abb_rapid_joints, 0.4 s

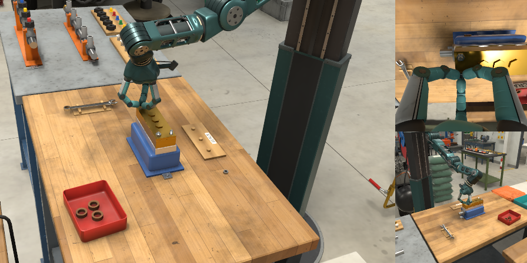R joints 24 55 33 -32 -113 -56, 530 -253 122, 0 1 -100, 90 44 1, 8, tips 0 -12 136, 11 6 137, -11 6 136. Torso joints 809. Base. Camera 1417 469 807, -72 -43 -55, -56 82 9
MoveAbsJ [23.5,54.9,33.3,-31.8,-113.0,-56.1], vmax, fine, tool0;
g_MoveTo 8.1;
Set_thumb [0.0,-11.9,135.6];
Set_index [10.8,6.2,136.6];
Set_middle [-11.0,6.4,136.3];
Set_torso [809.0];
Set_base [0.0,0.0,0.0];

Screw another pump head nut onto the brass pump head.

MoveAbsJ [21.7,41.0,61.5,-40.2,-99.6,-98.5], vmax, fine, tool0;
g_MoveTo 14.5;
Set_thumb [0.0,-15.5,135.6];
Set_index [12.8,7.2,136.5];
Set_middle [-13.7,7.9,136.2];
